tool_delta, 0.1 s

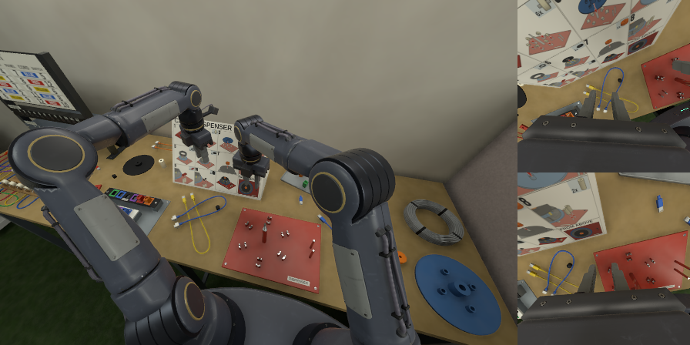R -25 526 439, 0 100 -1, 92 0 -39, 28. L -202 465 511, 0 100 0, 72 0 -69, 28. Base. Camera 692, 0 73 68, 100 0 0

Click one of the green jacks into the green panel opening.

R500501500500500500500 L501501500 B502476488
